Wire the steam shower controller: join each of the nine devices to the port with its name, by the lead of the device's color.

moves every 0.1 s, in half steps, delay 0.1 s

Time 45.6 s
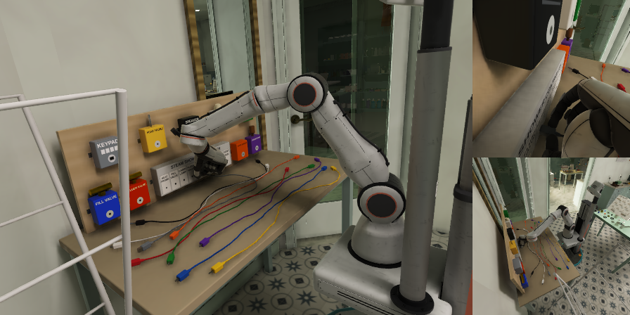C517 R455609548466589530567501574000t522551653i528582657m509564589r486561579l469560572e549524461

hold
hold
R495498505t504515494i501484492
R498498502t501505498i500494497
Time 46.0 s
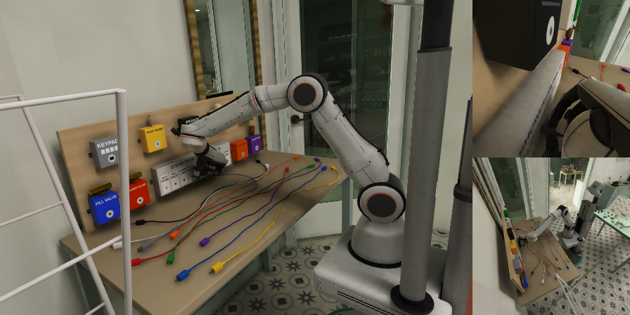C517 R455608548465589531567501574000t522551653i528582657m509564589r486561579l469560572e549524461

R498498502t500499500i500501500
R498498502500498498500t500499500
Rt500498500i500502500
Rt500498500i500502500
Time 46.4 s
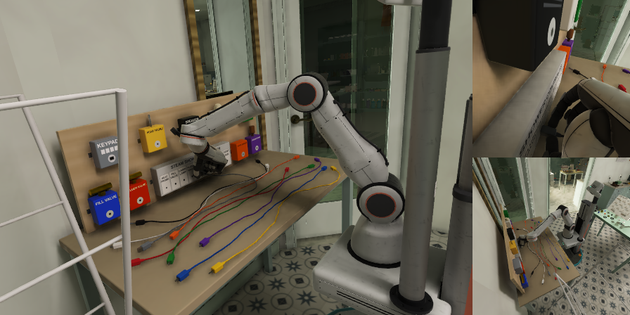C517 R455608548466589530566500575003t521549653i528584657m509564589r486561579l469560572e549524461

Rt501494501i500505500m500499503r500499502l500499502
Rt502495501i498505500m500499508
Rt503497500i498503499m500497510r500497508l501497507
Rt502500500i498500499m500499510r500498505l502496506
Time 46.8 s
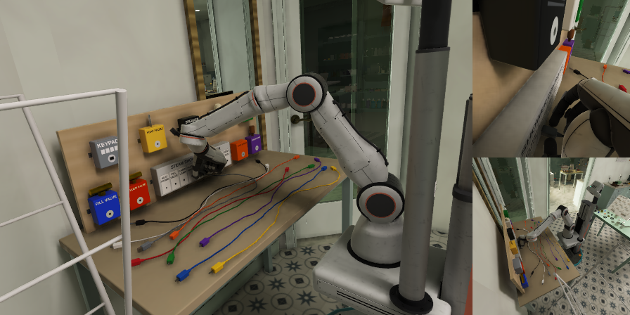C517 R455608548466589530566500575010t523544654i526590657m509562597r486559583l468558575e549524461

Rm500500508r500496506l501498507
R504498499r500498505l501500505
hold
Rm500500501r500500503l501500502
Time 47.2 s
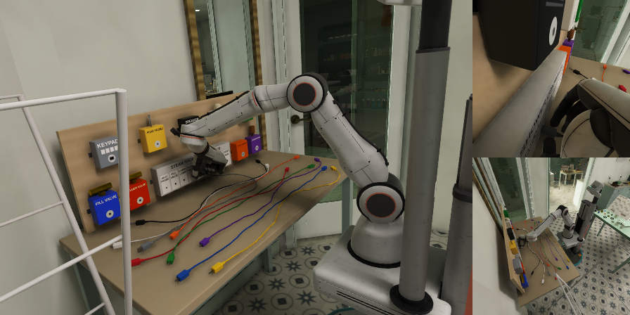C517 R455608548466589530566500575009t524545654i525589656m509562604r486556591l470556583e549524461

Rr500501502
Rr500501502l500500501
R509490494t500495500i499504500
R520474486
R531458469500496500500
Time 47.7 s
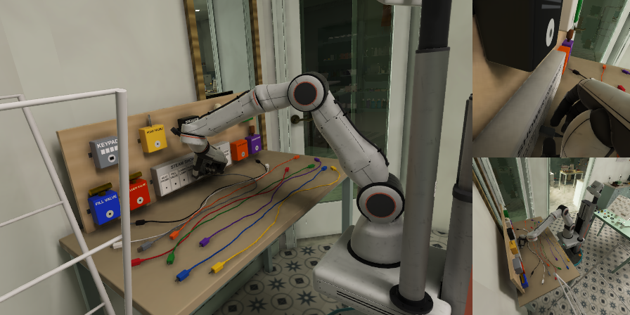C517 R457606547466589530566500575015t524541654i524592657m509562605r486557593l469556584e551522460

R539448449500490500500
R537452441500480500500
R529462443500470500500
R520474447498464498500
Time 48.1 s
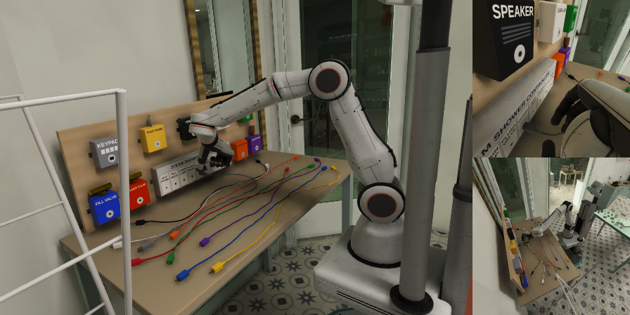C517 R463597535462589525555500584016t524540654i524593657m509562605r486557593l469556585e566515453

R514480446498462498500
R509482445498462500500
R505484446500462500500
R501486445500462500500
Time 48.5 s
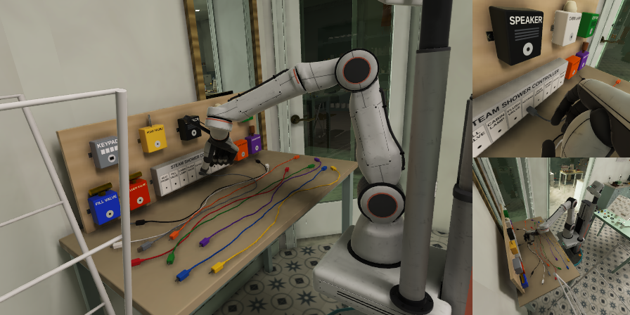C517 R464593523457589514529499596016t524540654i524593657m509562605r486557593l469556585e580511447

R499490443498462500500
R497492444498464498500
R495494444498462498500
R492496442498462500500
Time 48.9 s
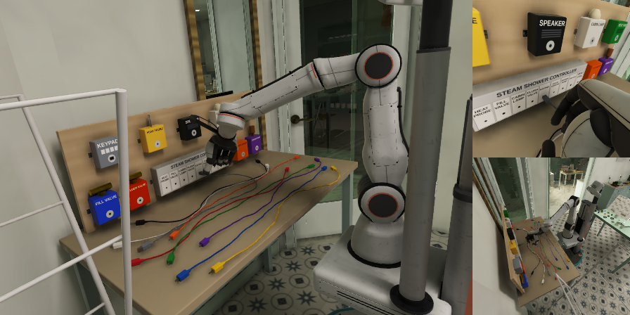C517 R463592510456590501501500600016t524540654i524593657m509562605r486557593l469556585e590510443

R490496443498462502500
R489498443498462500500
R489500445500462500500
R487500444500462500500
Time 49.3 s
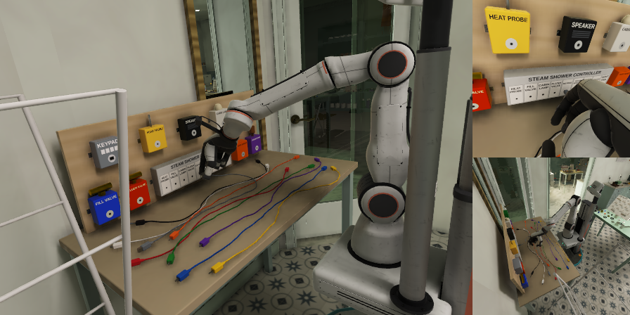C517 R460592497458590489473499596016t524540654i524593657m509562605r486557593l469556585e595510441

R485502444498462500500
R483506444498462500500
R483506446498462500500
R483506446498462500500
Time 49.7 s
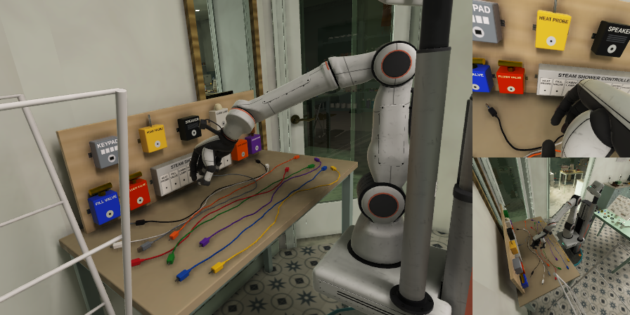C517 R457593483463590478447499585016t524540654i524593657m509562605r486557593l469556585e596510441

R481508447498462500500
R479512445498462500500
R479514447498462500500
R479516447498462500500
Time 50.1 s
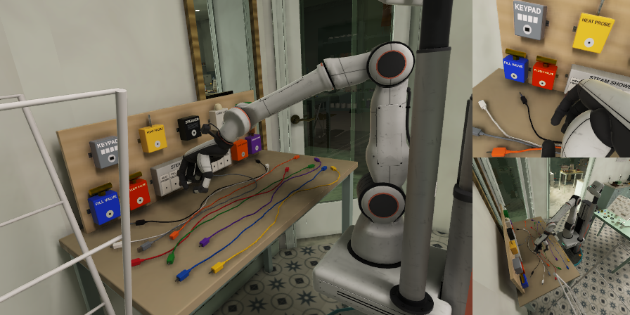C517 R452596471472591469425499566016t524540654i524593657m509562605r486557593l469556585e593510442

R479518447498462500500
R478520449498464500500
R478524451496464501500
R478536453496462501500
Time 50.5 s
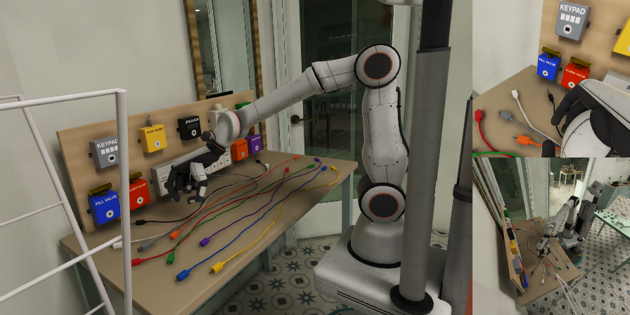C517 R448601460482591462410500543016t524540654i524593657m509562605r486557593l469556585e585510445

R477548458498462500500
R481556467498472500500
R488554482496486501500
R495540495496496501500
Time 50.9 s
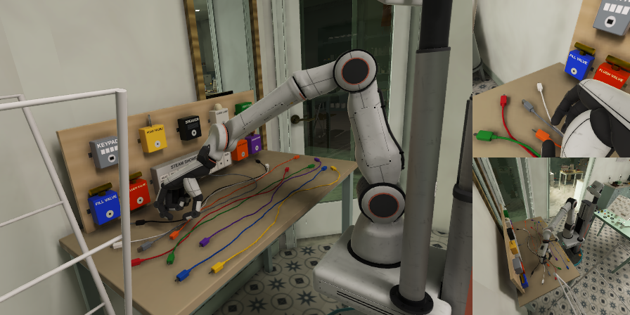C517 R444612452490591459403500523016t524540654i524593657m509562605r486557593l469556585e573512448

R500518500
hold
hold
R502500500
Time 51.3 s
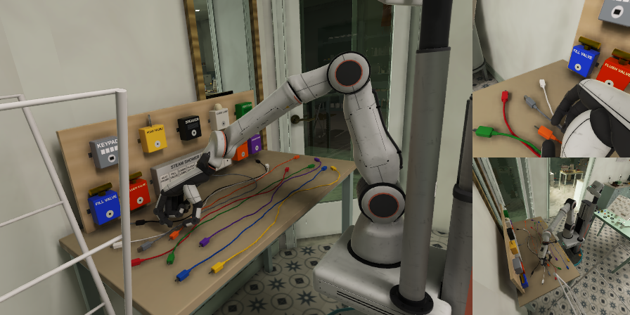C517 R444614452490590458403500523016t524540654i524593657m509562605r486557593l469556585e572513449

R498504500t500503500i500499500
R494512499500498500500t501507499i501496499m500500499r500500499l501500499
R492518500t500504500i500498500m500500501r500500501l501500500
R492522502t500502500i500498499m499500500r500501500
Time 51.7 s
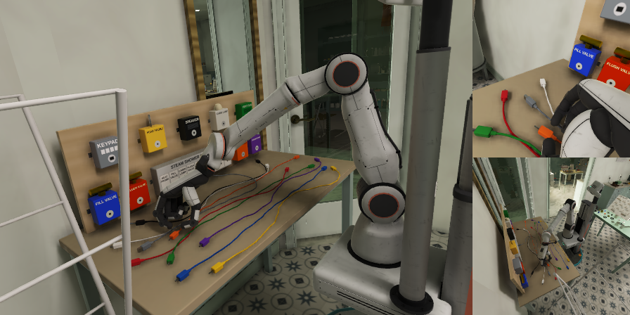C517 R442617452491590458403500522010t524545654i525591656m509562605r486557593l470556584e569513449

R496522501500500502500t501506498i501493497m500500497r500501497l500500497
R498520500t501511495i502488494m500500495r500500496l501500496
R502512500t500498501i500500501m500500502r500500501l500500501
R502506502t499493503i499505504m500500503
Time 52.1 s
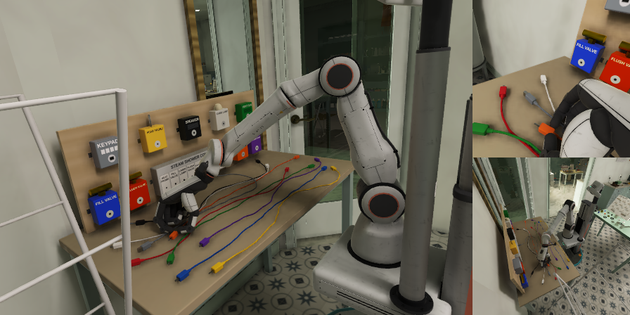C517 R441621452490590458402500522001t525550652i526584653m509561602r486557591l470556582e567514450

Rt499492504i499506505m500500503r500500503
Ri499502501m500501501
Rt499496502
hold
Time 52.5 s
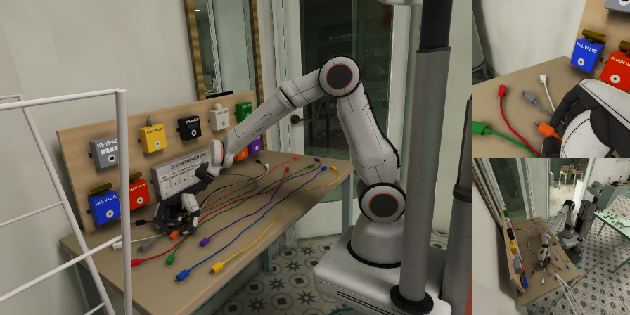C517 R441621452490590458403500522010t525544654i525589656m509562605r486557594l470556584e567514450

hold
Rt499503501i500497501
Rt500505500i501495500
Rt500505500i501495500
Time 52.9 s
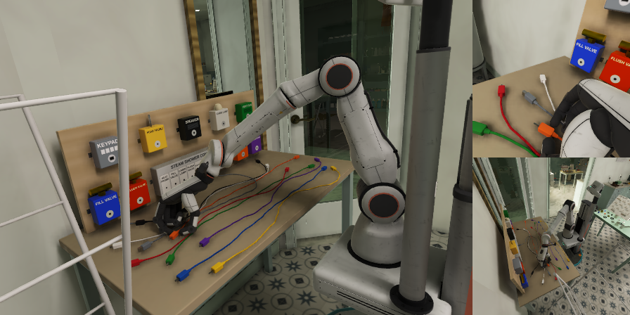C517 R441621452490590458403500522007t525546655i525587657m509562605r486557594l470556584e567514450

Ri501495500
Rt499502500i500495500
Rt500499500i500499500
Rt500505498i501494497m500500498r500500498l501500498
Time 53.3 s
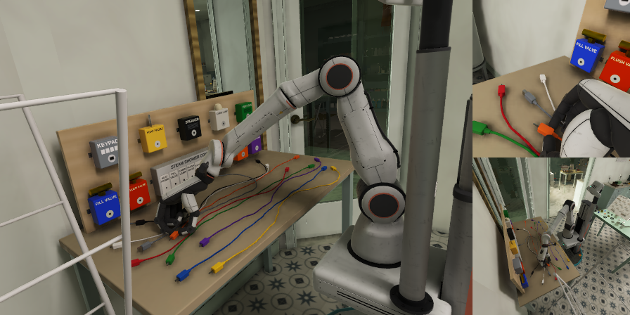C517 R441621452490590458403500522003t525548655i526583657m509562605r486557594l470556584e567514450

Rt501511495i502489494m500499495r500500496l501500496
Rt501513494i502487493r500500496
Rm500500495r500500496l501501496
Rm500500495r500500496l501501496
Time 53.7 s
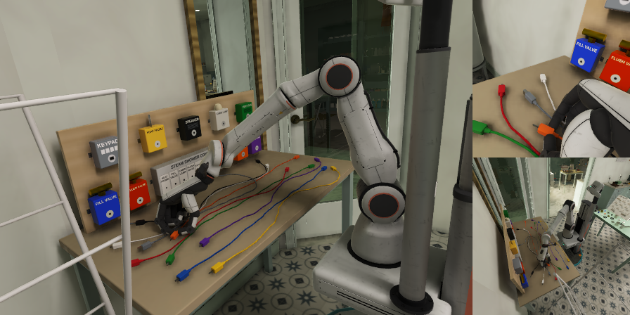C517 R441621452490590458403500522001t525549653i526581656m509561599r486557589l470556580e567514450

Rm500500496r500501496
Rt501512495m500500496r500501496l500501497
Rm500500496r499501496l500501497
R500496498i502487494m500500496r499501496l500501497
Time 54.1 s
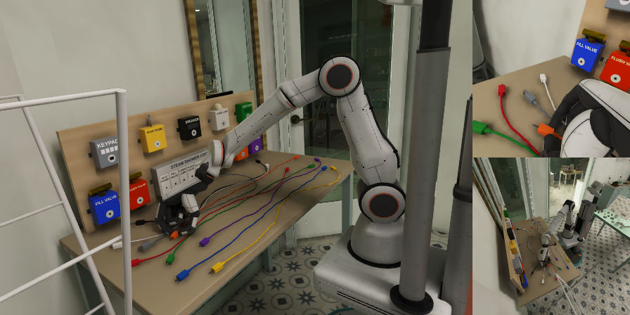C517 R441621452490590458403500522001t525550654i526581656m509561593r486558584l470558575e567514450

R496482489m500501497l500501497
R487466478t501511496i502489495m500501497r500502498l500501498
R480448463t501510496i502490495m500502498r500502498
R480438461t501508497i502491496l500501499
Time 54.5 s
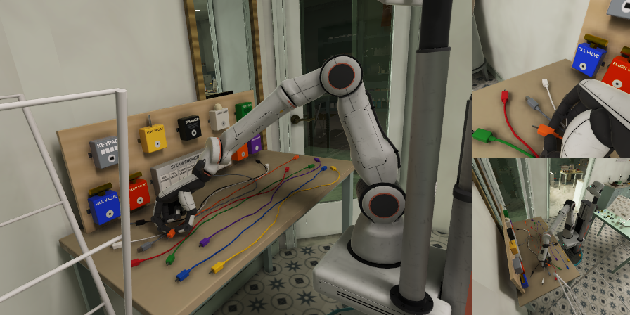C517 R439615448490590458403500522001t524550654i526581657m509563589r486559580l469559573e568514449

R504434499500506500500t502510496i502490495r499502499
R531438541500516498500t502511495i502489494
R541456561498526498500t502512495i502487494
R539476560497532496500t502513495i502487493
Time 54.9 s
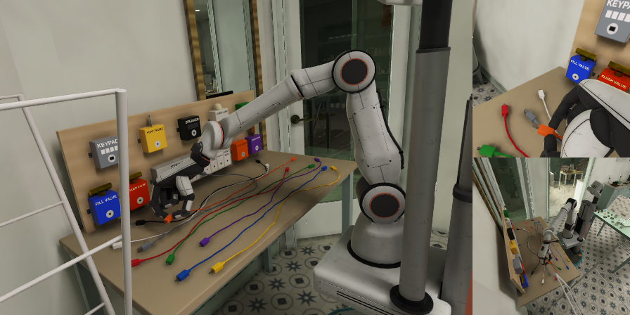C517 R442603453486590459406501533001t524550654i526581657m509564589r485561580l469560572e577511447

R536488558497536495500
R536490556499536494500
R534492558499536496500
R534494558497536496500
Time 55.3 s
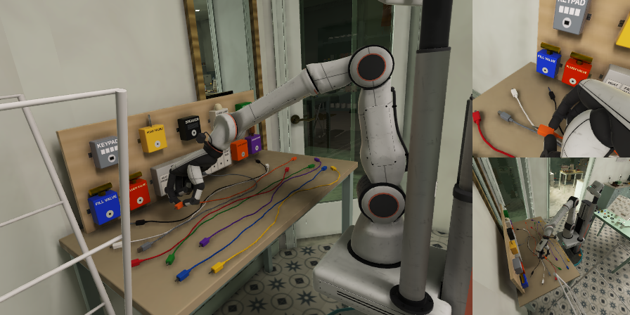C517 R449601465478590462418504557001t524550654i526581657m509564589r485561580l469560572e586510445

R534494556497536495500
R534496556499538494500
R534498558499538494500
R534498558497536496500
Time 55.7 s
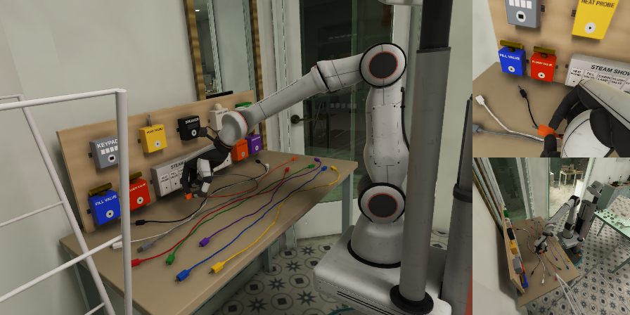C517 R456600477470589466437509578001t524550654i526581657m509564589r485561580l469560572e591510443

R532500559497536496500
R532500557497538495500
R532502557497538495500
R532502559497538496500
